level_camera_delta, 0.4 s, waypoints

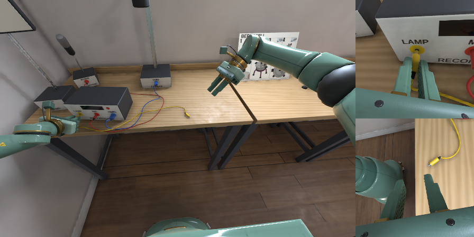R 153 312 443, -62 74 -27, -25 14 96, 29. L -489 426 383, -18 54 83, 94 34 -2, 11. Base. Head -5 48. Camera 479, 0 74 67, 100 0 0

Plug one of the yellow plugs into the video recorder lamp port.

R500500500500500500500 L500500516500501500489 B500500500
